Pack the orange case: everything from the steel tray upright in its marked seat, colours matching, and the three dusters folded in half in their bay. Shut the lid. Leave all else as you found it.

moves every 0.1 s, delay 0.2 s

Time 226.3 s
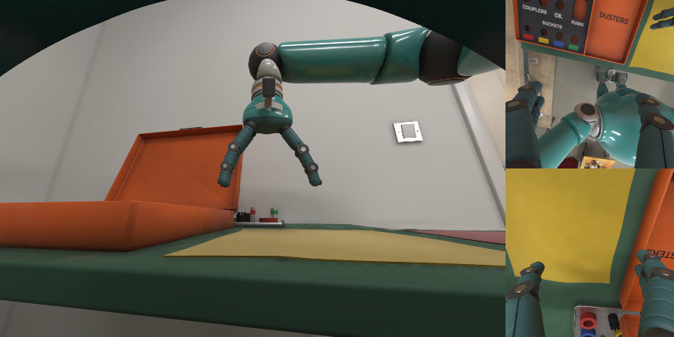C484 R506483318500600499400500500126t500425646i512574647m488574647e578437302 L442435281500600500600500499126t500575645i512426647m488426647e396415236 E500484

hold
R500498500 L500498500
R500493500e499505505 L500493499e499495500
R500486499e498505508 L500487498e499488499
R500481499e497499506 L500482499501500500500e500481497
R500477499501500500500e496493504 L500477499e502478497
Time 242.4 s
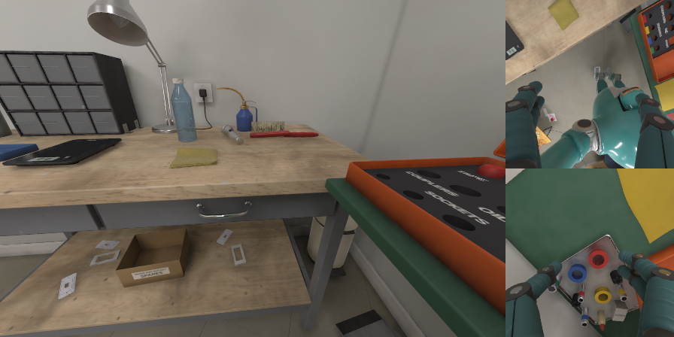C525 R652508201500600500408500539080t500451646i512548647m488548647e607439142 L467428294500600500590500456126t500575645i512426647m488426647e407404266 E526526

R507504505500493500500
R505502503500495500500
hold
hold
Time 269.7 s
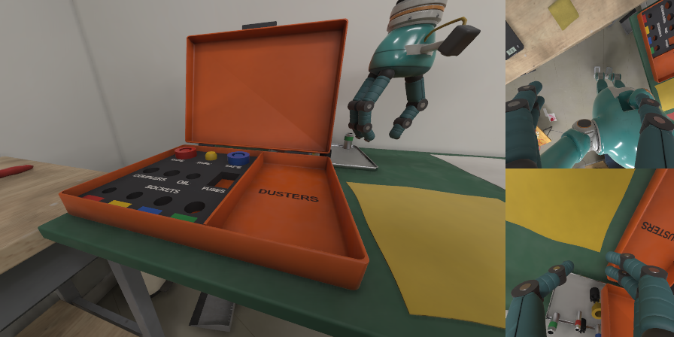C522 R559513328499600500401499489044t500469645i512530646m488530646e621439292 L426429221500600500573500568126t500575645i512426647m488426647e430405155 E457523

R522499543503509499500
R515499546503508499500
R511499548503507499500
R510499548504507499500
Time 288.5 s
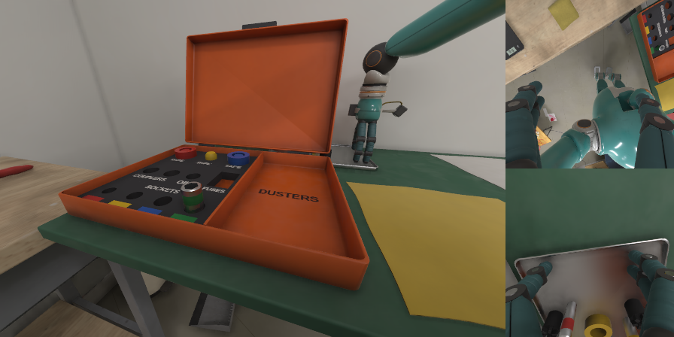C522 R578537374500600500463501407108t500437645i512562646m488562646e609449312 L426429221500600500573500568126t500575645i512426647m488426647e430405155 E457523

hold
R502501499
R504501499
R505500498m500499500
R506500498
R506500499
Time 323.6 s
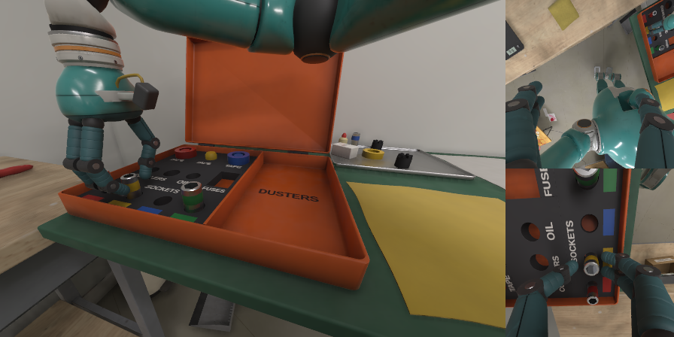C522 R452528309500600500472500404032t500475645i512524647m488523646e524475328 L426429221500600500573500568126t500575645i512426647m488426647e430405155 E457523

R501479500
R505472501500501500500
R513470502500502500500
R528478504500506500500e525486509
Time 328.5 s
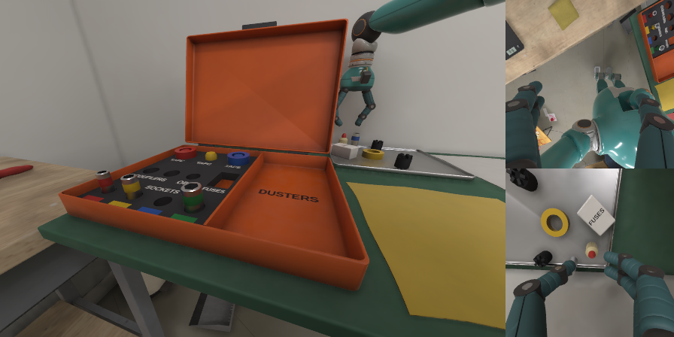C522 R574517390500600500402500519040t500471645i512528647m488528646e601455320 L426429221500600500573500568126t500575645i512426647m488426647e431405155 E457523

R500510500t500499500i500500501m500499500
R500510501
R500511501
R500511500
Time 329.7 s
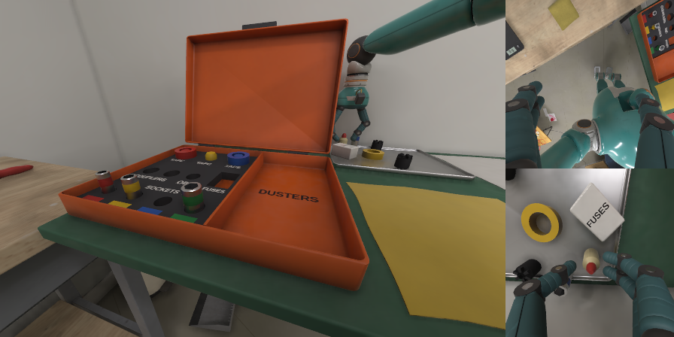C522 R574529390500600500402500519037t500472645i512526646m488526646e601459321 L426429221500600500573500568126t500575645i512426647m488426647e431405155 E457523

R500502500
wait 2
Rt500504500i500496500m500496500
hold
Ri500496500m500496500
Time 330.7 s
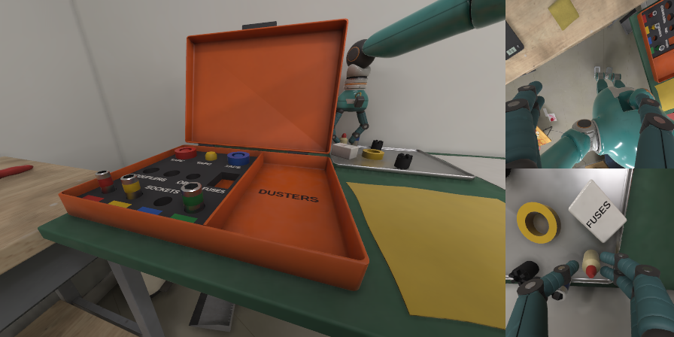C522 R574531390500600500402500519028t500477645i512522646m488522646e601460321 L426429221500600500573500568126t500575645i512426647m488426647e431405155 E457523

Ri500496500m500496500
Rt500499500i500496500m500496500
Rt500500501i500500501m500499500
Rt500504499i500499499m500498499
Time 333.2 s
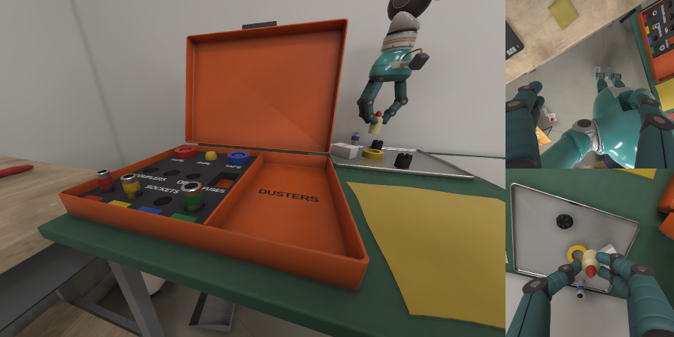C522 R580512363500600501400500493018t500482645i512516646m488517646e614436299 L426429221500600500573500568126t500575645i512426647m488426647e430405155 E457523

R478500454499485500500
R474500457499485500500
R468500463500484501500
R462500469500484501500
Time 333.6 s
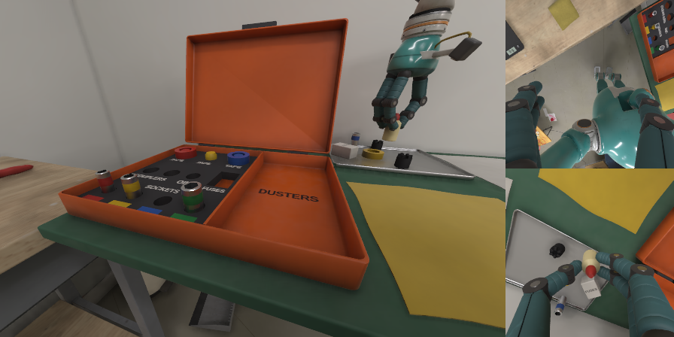C522 R574511342501600500404501471018t500482645i512516646m488517646e618429287 L426429221500600500573500568126t500575645i512426647m488426647e430405155 E457523

R456501477499484500500
R452501485499485500500
R450501493499486501500
R449501498499486501500
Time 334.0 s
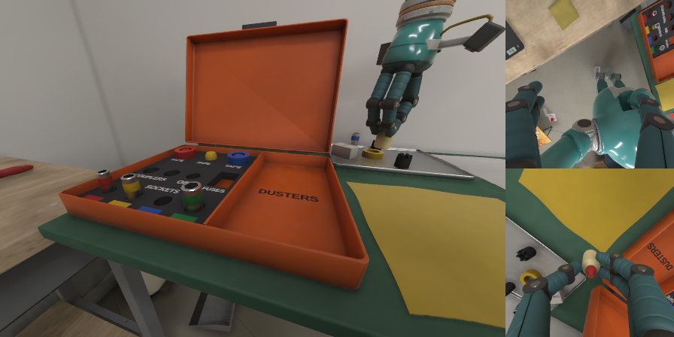C522 R558511329501600501414501449018t500482645i512516646m488517646e617430289 L426429221500600500573500568126t500575645i512426647m488426647e430405155 E457523

R449501501500487500500
R448501503500487500500
R448501503500487500500
R448501502500488500500e454535540
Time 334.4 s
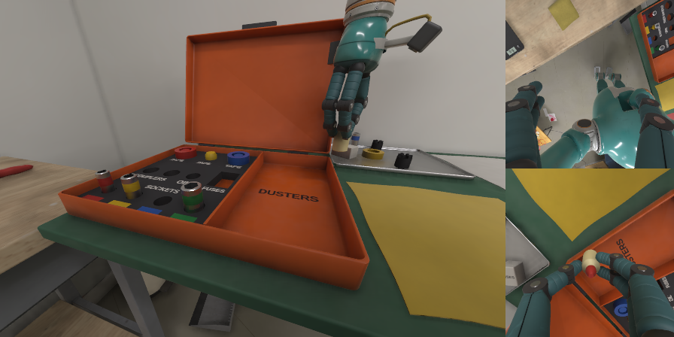C522 R537512326500600500427500432018t500482645i512516646m488517646e608443310 L426429221500600500573500568126t500575645i512426647m488426647e430405155 E457523

R449501501500488501500
R449501501500487501500
R449502502500487500500
R449501502500487500500
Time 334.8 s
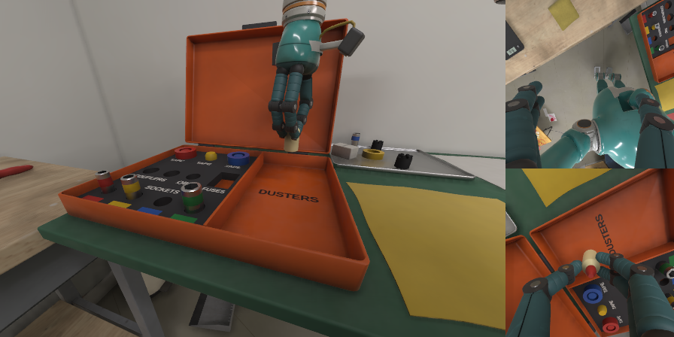C522 R517512327500600500439500421018t500482645i512516646m488517646e589459327 L426429221500600500573500568126t500575645i512426647m488426647e431405155 E457523

R449501502500487500500
R451501502501487500500
R455503501501488500500
R459507500500489501500
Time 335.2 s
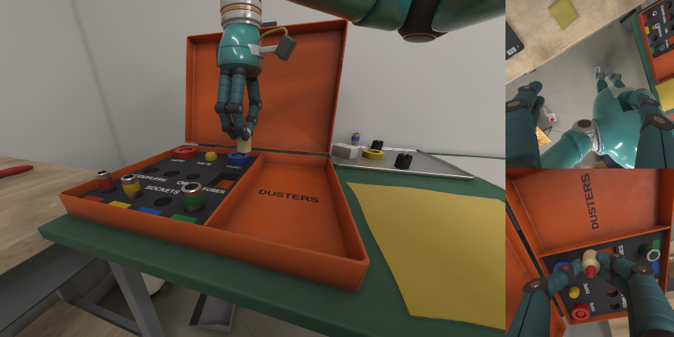C522 R492513328501600499458500409018t500482645i512516646m488517646e565467335 L426429221500600500573500568126t500575645i512426647m488426647e431405155 E457523

R468513499500493501500
R477517499
R485518498
R490516498t500508497i500495499
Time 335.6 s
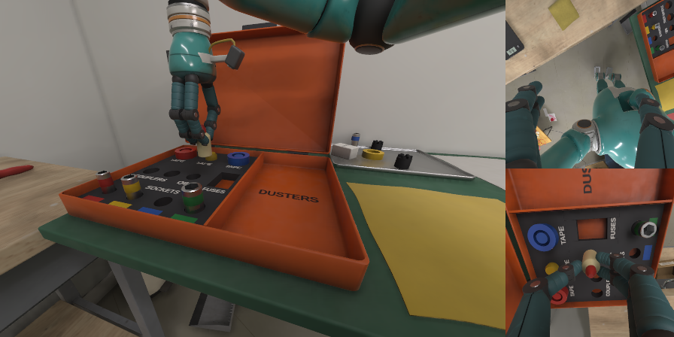C522 R475516328501600500472500404018t500482645i512516646m488517646e548471335 L426429221500600500573500568126t500575645i512426647m488426647e431405155 E457523

R494512498
R496508499
hold
hold
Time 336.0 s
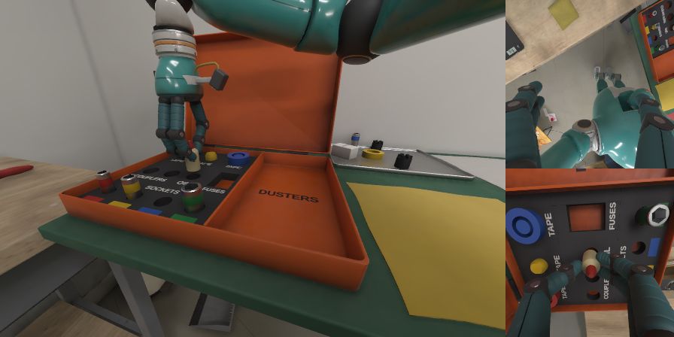C522 R470523327500600500472500404018t500482645i512516647m488517646e543475334 L426429221500600500573500568126t500575645i512426647m488426647e431405155 E457523

hold
R500501500
R500502500
R500503500
R500504500
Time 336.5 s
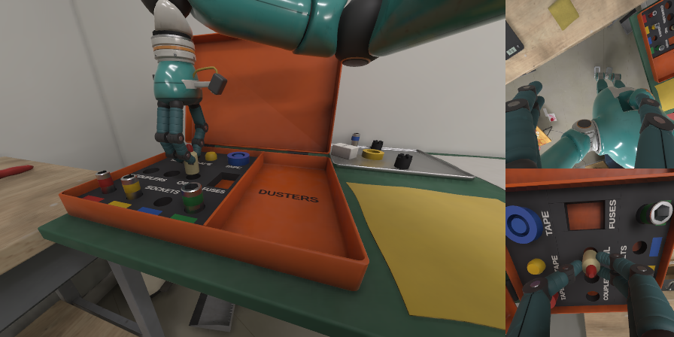C522 R469524327500600500472500404018t500482645i512516647m488517646e543476334 L426429221500600500573500568126t500575645i512426647m488426647e431405155 E457523

R500505499
R500506499
R500506500
R500505500
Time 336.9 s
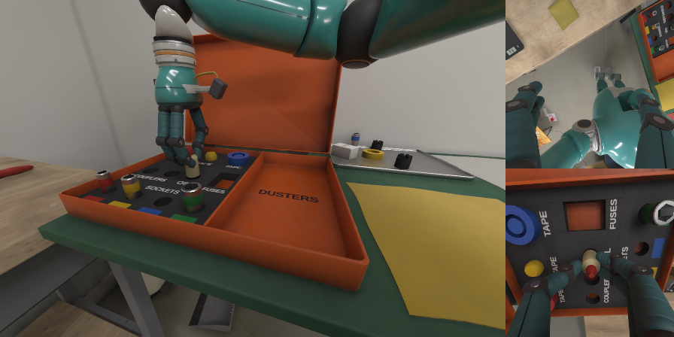C522 R469526327500600500472500404018t500482645i512516647m488517646e543476334 L426429221500600500573500568126t500575645i512426647m488426647e431405155 E457523

R500505500
R500506500
R500506500
R501505500
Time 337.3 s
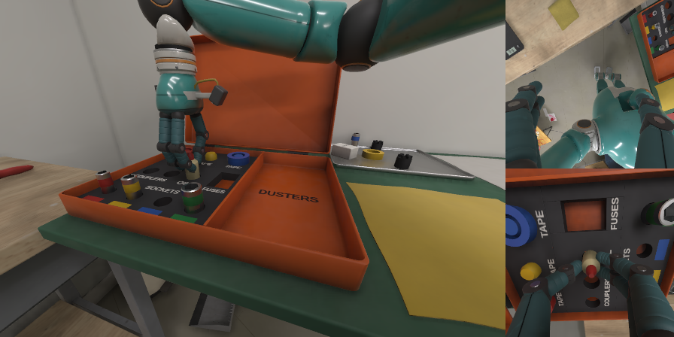C522 R469528327500600500472500404018t500482645i512516647m488517646e543478334 L426429221500600500573500568126t500575645i512426647m488426647e431405155 E457523

R500505500
R500504500
R500503500
hold
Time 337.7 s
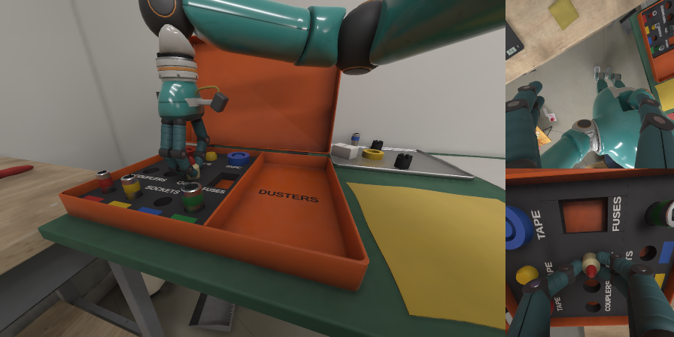C522 R469530327500600500472500404018t500482645i512516647m488517646e544479334 L426429221500600500573500568126t500575645i512426647m488426647e431405155 E457523

R500500500
hold
hold
hold
hold
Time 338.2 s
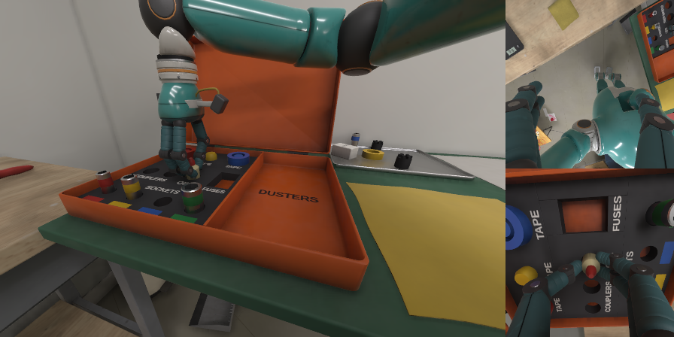C522 R469531327500600500472500404017t500482645i512516647m488517646e544479334 L426429221500600500573500568126t500575645i512426647m488426647e431405155 E457523

hold
Rt500506498i500496499m500495499
Rt500502500i500499500m500498500
Rt500499500i500501500m500501500
Rt500498500i500502500m500502500
Rt500497500i500503500m500503500
Rt500496500i500505500m500504500
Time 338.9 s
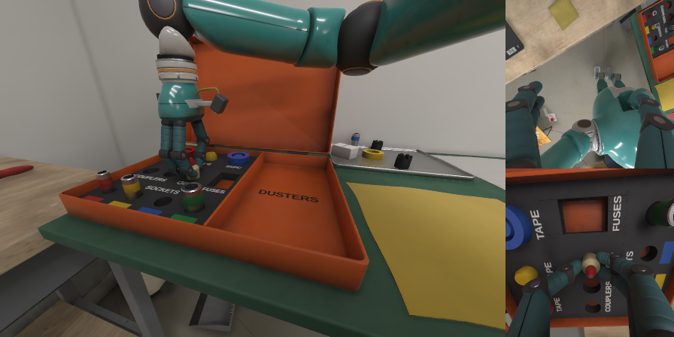C522 R469530327500600500472500404020t500481645i512517647m488518646e544479334 L426429221500600500573500568126t500575645i512426647m488426647e431405155 E457523

Rt500494500i500508500m500506500
hold
Rm500504500
Rt500498500
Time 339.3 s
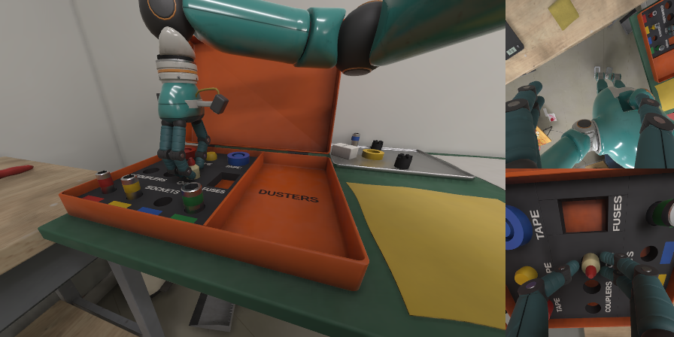C522 R469531327500600500472500404031t500475645i512523647m488523646e544479334 L426429221500600500573500568126t500575645i512426647m488426647e431405155 E457523

hold
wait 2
R500496500
R500491500
R500484500
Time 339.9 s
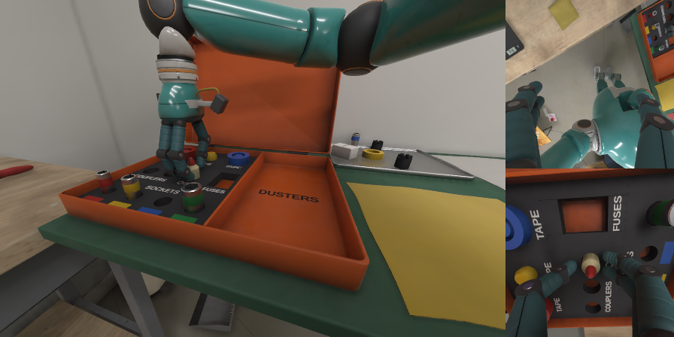C522 R469531327500600500472500404036t500473645i512526647m488526647e544479334 L426429221500600500573500568126t500575645i512426647m488426647e431405155 E457523

R501478500
R503470500
R509466499
R524472498500503500500
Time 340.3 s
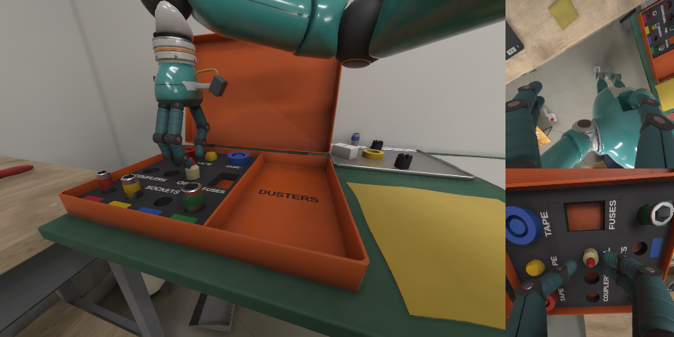C522 R470523327500600500472500404036t500473645i512526647m488526647e543476334 L426429221500600500573500568126t500575645i512426647m488426647e431405155 E457523

R538482497500507500500
R547491496500509500500
R550495496500509500500
R550497497500509499500
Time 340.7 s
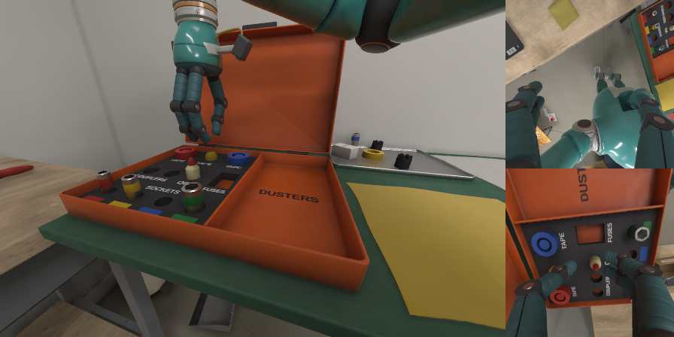C522 R482512326499600501466500406036t500473645i512526647m488526647e552470335 L426429221500600500573500568126t500575645i512426647m488426647e431405155 E457523

R549497498500510500500
R549498499501512500500
R550499500501514500500
R550500500502515501500
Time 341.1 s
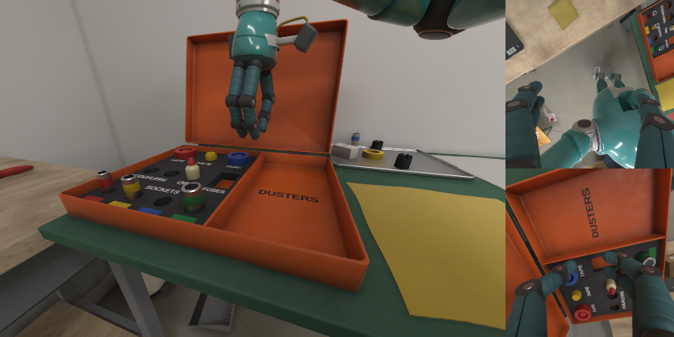C522 R503511325499600502452501412036t500473645i512526647m488526647e574466333 L426429221500600500573500568126t500575645i512426647m488426647e431405155 E457523

R550500500502514501500
R550499500502514501500
R550499500502514501500
R550499501502514501500
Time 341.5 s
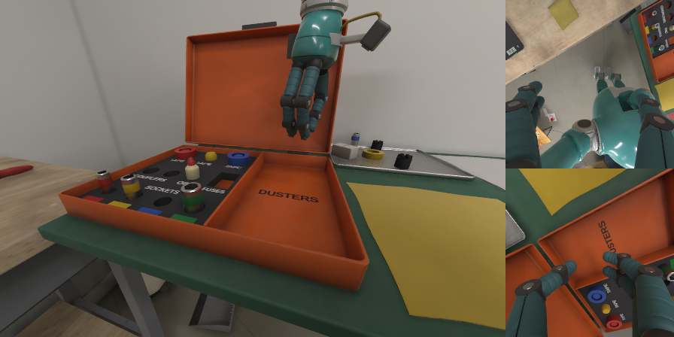C522 R525511325499600505435503424036t500473645i512526647m488526647e598455322 L426429221500600500573500568126t500575645i512426647m488426647e431405155 E457523

R550500501502514500500e527456443
R550500504502515500500e520465445
R549499508502516501500e514473449
R546499515502516501500
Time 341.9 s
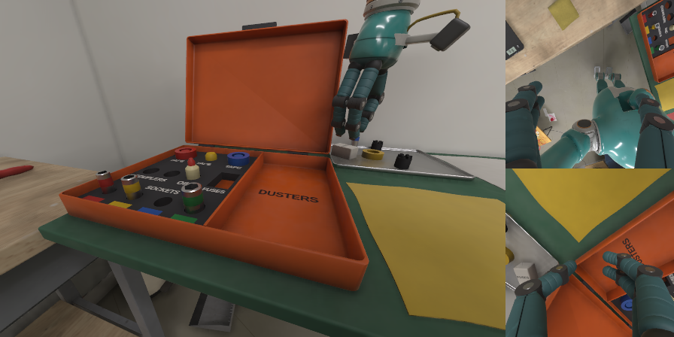C522 R546511326499600509420504440036t500473645i512526647m488526647e613434299 L426429221500600500573500568126t500575645i512426647m488426647e431405155 E457523

R542499522502516501500
R536500530502517501500
R530500537502517500500
R524500543502516500500
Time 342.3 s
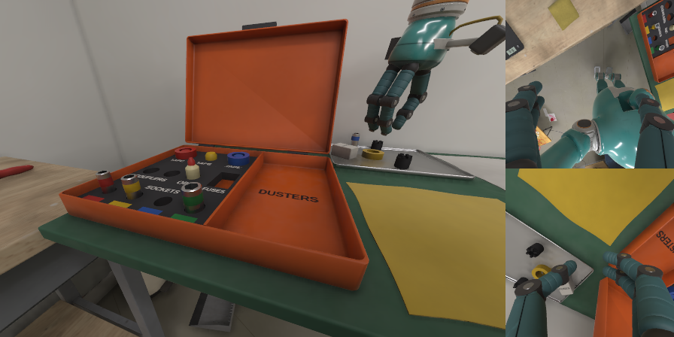C522 R565510334499599512408503462036t500473645i512526647m488526647e618425281 L426429221500600500573500568126t500575645i512426647m488426647e431405155 E457523

R518500545502515501500
R515500547502514501500
R514500547503514500500
R514500547503514500500
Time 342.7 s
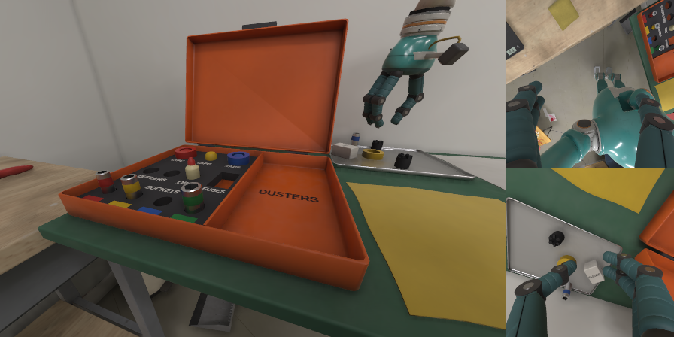C522 R575510352500599514401502485036t500473645i512526647m488526647e617427286 L426429221500600500573500568126t500575645i512426647m488426647e431405155 E457523

R514500548503514500500
R514500547502514501500
R513500546502514501500
R512501542502514500500
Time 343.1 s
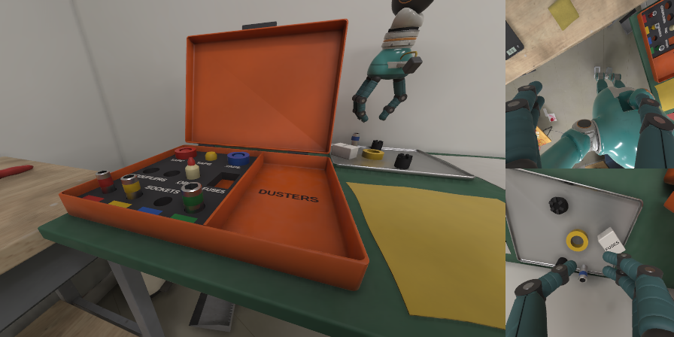C522 R581510373503599517400502506036t500473645i512526647m488526647e614434298 L426429221500600500573500568126t500575645i512426647m488426647e431405155 E457523

R511503537502512500500
R508508529502508500500
R506513521502505500500
R504516513
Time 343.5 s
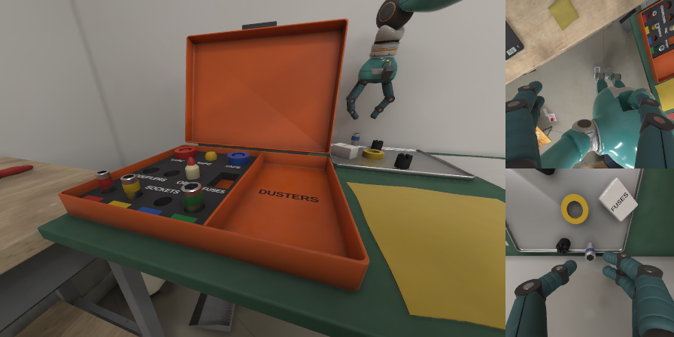C522 R586511391505598518403500524036t500473645i512526647m488526647e610445309 L426429221500600500573500568126t500575645i512426647m488426647e431405155 E457523

R502516507
R501512504
R501508502
hold
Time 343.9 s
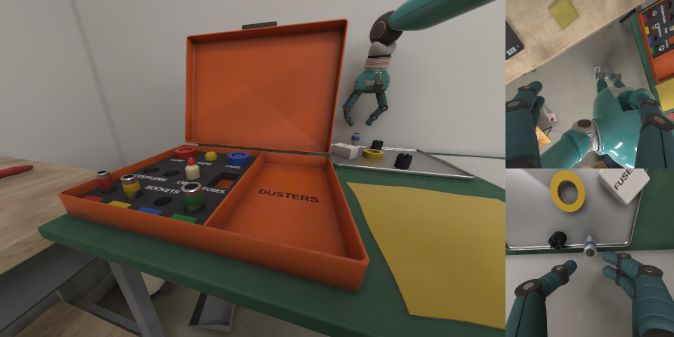C522 R587518396505598519404500527036t500473645i512526647m488526647e607450314 L426429221500600500573500568126t500575645i512426647m488426647e431405155 E457523

R500501500
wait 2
R500502500
R500504499
R500507499
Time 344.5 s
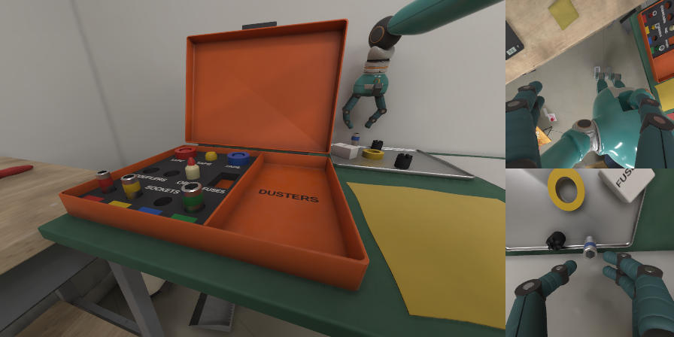C522 R587519396505598519404500527036t500473645i512526647m488526647e607451315 L426429221500600500573500568126t500575645i512426647m488426647e431405155 E457523

R500509499
R499511498
R499511498
R500511499
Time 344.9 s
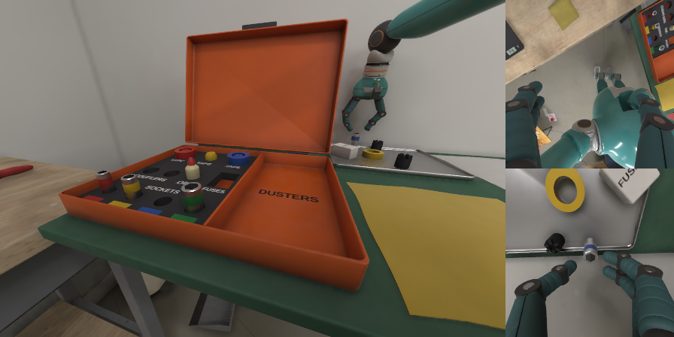C522 R587522396505598519404500527036t500473645i512526647m488526647e607451315 L426429221500600500573500568126t500575645i512426647m488426647e431405155 E457523

R500511499
R500508499
R500505499
hold
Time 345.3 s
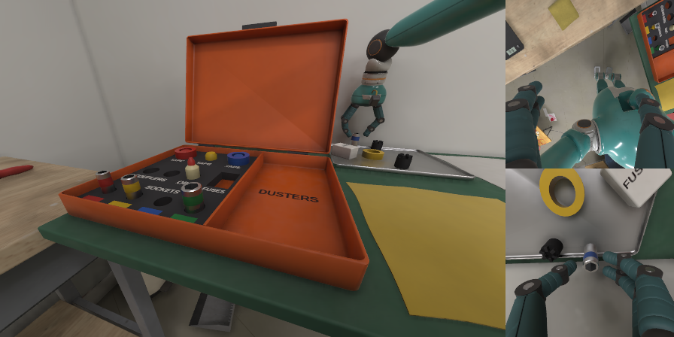C522 R587527395505598519404500527036t500473645i512526647m488526647e607452315 L426429221500600500573500568126t500575645i512426647m488426647e431405155 E457523

hold
hold
R500500501t500505500i500494500m500495500
R501500503
Ri500494500m500495500
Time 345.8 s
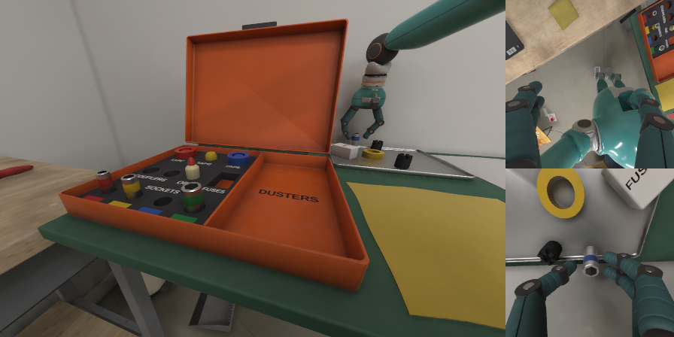C522 R587528395505598519404500527036t500473645i512526647m488526647e607453315 L426429221500600500573500568126t500575645i512426647m488426647e431405155 E457523

Rt500504500i500494500m500495500
Rt500504500i500494500m500495500
Rt500504500i500494500m500495500
Rt500504500i500494500m500495500
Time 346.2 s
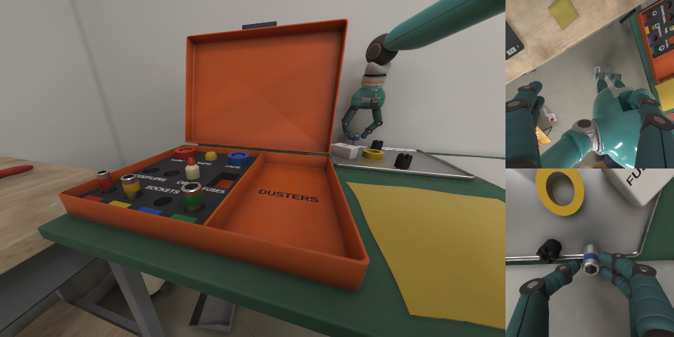C522 R587528396505598519404500527025t500478645i512519647m488520647e606453315 L426429221500600500573500568126t500575645i512426647m488426647e431405155 E457523

Rt500502500i500494500m500499500
Rt500503499i500497499m500498499
Rt500509497i500494497m500494498
Rt500511496i500493496m500492497
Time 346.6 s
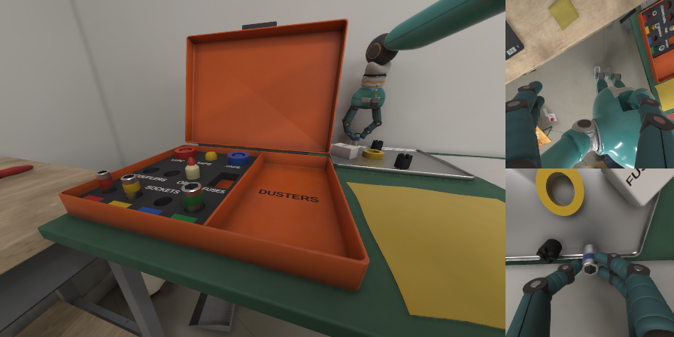C522 R587528396505598519404500527017t500481646i512514648m488517647e607453315 L426429221500600500573500568126t500575645i512426647m488426647e431405155 E457523

hold
Rt500511496i500492497m500491497
R500500500
hold
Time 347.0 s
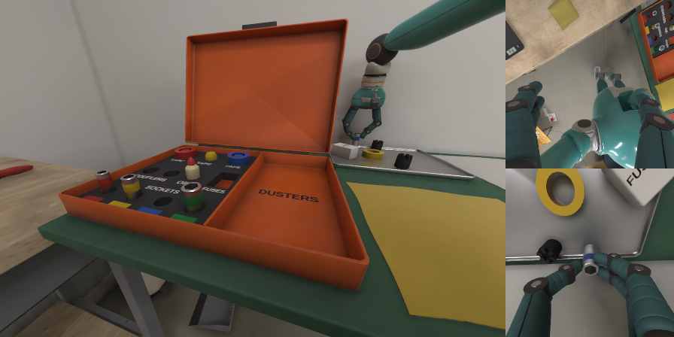C522 R587528396505598519404500527015t500482645i512513646m488516646e607453315 L426429221500600500573500568126t500575645i512426647m488426647e431405155 E457523

R500496500
R500492500
R500484500
R500478499
